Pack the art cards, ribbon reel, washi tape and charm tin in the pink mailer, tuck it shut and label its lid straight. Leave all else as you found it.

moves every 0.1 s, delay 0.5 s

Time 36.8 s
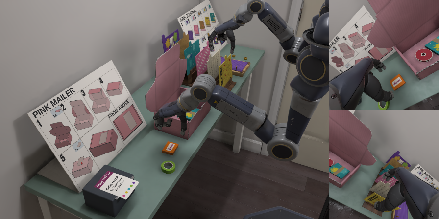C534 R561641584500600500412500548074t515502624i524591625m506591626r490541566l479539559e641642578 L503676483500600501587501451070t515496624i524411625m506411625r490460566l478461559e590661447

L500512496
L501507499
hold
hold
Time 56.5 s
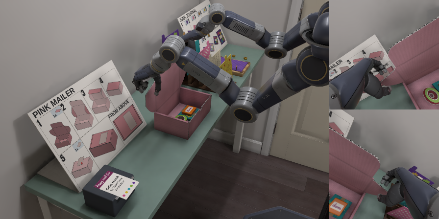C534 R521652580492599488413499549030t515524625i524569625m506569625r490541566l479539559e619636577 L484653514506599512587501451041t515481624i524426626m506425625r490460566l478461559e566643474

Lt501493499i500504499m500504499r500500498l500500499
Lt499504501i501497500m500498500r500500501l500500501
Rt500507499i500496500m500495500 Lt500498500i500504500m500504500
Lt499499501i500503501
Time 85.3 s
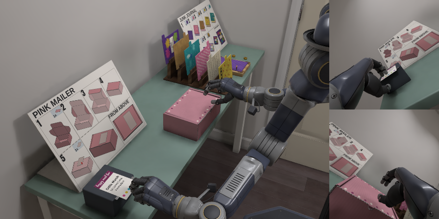C534 R543665527433565537443424531030t514525624i523569625m506569625r490540566l479540559e671656509 L478682418436566539557575465030t515476625i523431626m506431626r491460566l478461559e573658442

hold
hold
R502500501 L501499501
R502501501
R501500501 L501499501
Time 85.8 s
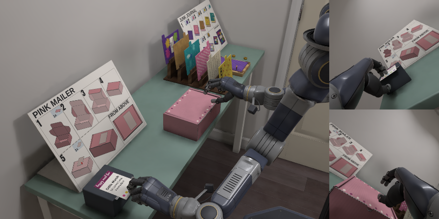C534 R543665527433564537444423531030t514525624i523569625m506569625r490540566l479540559e670656509 L477682418437567539557575465030t515476625i523431626m506431626r491460566l478461559e573658442

hold
hold
L498499503
L494499505
L489499508
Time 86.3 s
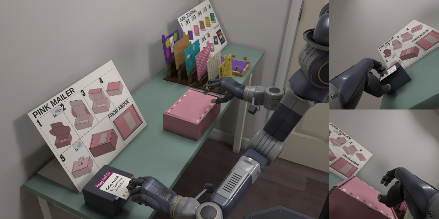C534 R543665527433564537444423531030t514525624i523569625m506569625r490540566l479540559e671656509 L477682419437567539557575465030t515476625i523431626m506431626r491460566l478461559e573658442

L486499509
L488499508
L492498506
L497498504
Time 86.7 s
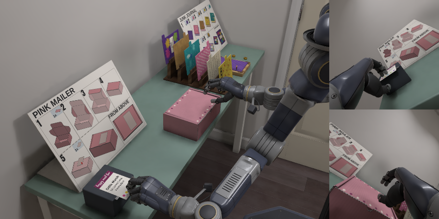C534 R543665528433564537444423531030t514525624i523569625m506569625r490540566l479540559e670656509 L476683420437567539557575465030t515476625i523431626m506431626r491460566l478461559e572657442

hold
hold
L501499500
Rt501503500i500497500m500496500 Lt500495500i500506500m500505500
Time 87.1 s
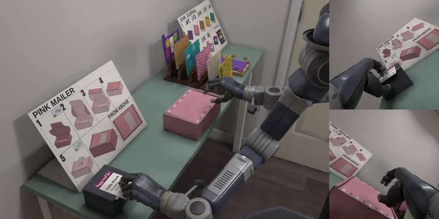C534 R543665528433564537444423531030t514525624i523569625m506569625r490540566l479540559e670656509 L470682423437567539557574465030t515476625i523431626m506431626r491460566l478461559e569656443

Rt501511500i500489500m500488500 Lt500494500m500506500
Ri500489500 Li500507500m500506500
Rt500502500i500499500m500498500 Lt500495500i500507500m500506500
Rt501514496i499493498m499494497r500500498l500500499 Lt500495500i500507500m500506500
Rt500502500i500499500m500499500r500500501l500499501 Lt500495500i500507500m500506500
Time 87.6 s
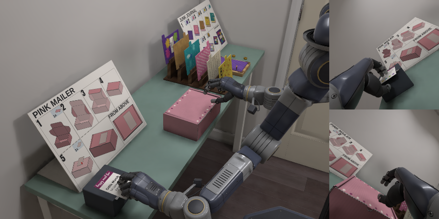C534 R543665528433564537444423531029t515525624i523568625m506569625r490540566l479540559e671656509 L470682423437567539557575465028t515475625i523432626m506432626r491460566l478461559e569656443

Rt501512496i499492498m500492497r500500499l500500499 Lt500495500i500502499m500501499
Rt502519491i498489496m500489495r500500497l500500497 Lt500495500
Rt500499500i500499500m500499500r500501500l501500500 Lt500493498i499507498m500505498
Rt500505499i500497499m500498500r500500499l501500500 Lt501493497i499509498m500507498r499499498l501500499
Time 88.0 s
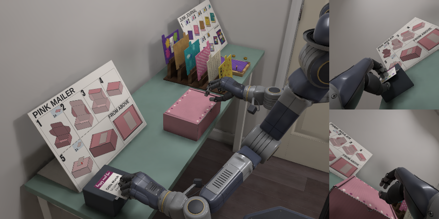C534 R543665528433564537444423531011t515534624i523561625m506560625r490540565l479540559e671656509 L470682423437567539557575465013t515468625i524440626m506439626r491460566l478461559e569656443

Rt499492503i501503501m500504502r500500503l500500502 Li499510498l501500498
Rt500504499i500497499m500498499r500500499l500500499 Lt500495498i498509497m499507497r500500497
Rt499493503i501503501m500505502r500500502l500500501 Lt500494498i498509497m499507497r500500497l500500498
Rr500500501 L502500500t500493498l500500498
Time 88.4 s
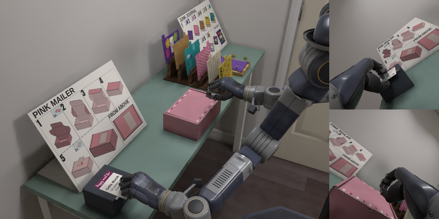C534 R543665528433564537444423531000t516545620i523554624m506552622r490540563l478539557e670656509 L470682423436567539557575465008t515463625i524441626m507440625r491460566l478461559e569656443

Rm500504502 L502498500t501492497i498509496r500499498
Rt500497501 L501494500t501492497i498510496m500506497
L500489501t501491497i498511496m500506497r500499499
L499484501t501491497l500500499
